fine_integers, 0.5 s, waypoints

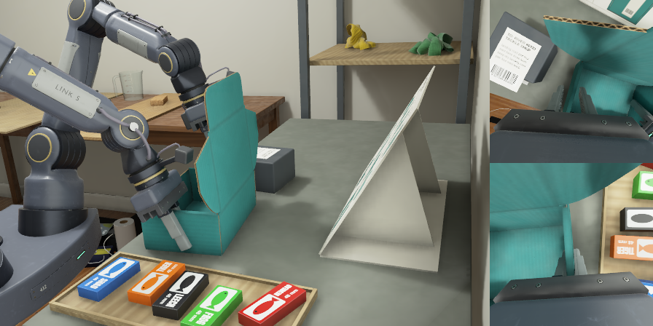R 491 -68 823, 41 -1 -91, -4 -100 0, 9. L 496 167 913, 34 -2 -94, 15 -99 8, 30. Base. Camera 820 -833 1237, -25 92 -31, 97 24 -6
49108,-6773,82338,30638,-614,6605,912,49604,16727,91277,30325,2513,5355,3017,0,0,0

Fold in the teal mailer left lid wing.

49134,-6770,82229,30582,-625,6739,659,52092,21536,94437,27213,11649,399,3017,-38,-45,-2
